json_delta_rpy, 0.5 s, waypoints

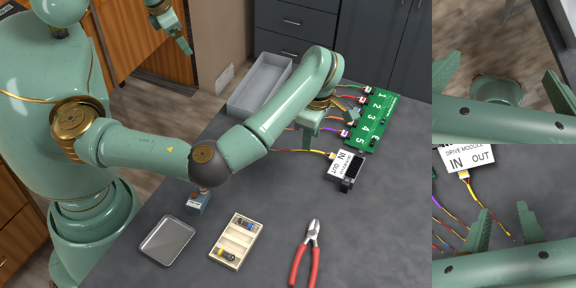R 594 -376 139, 0 1 -100, -76 -65 0, 36. L 416 78 170, 34 0 -94, 0 -100 0, 110. Camera 207 -978 927, 17 64 -75, 94 -33 -7

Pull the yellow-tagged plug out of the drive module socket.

{"right": {"position": {"x": 81.8, "y": 21.0, "z": -88.1}, "rotation": {"roll": 0.4, "pitch": -0.2, "yaw": 0.0}}, "left": {"position": {"x": 0.3, "y": 0.1, "z": -0.3}}}
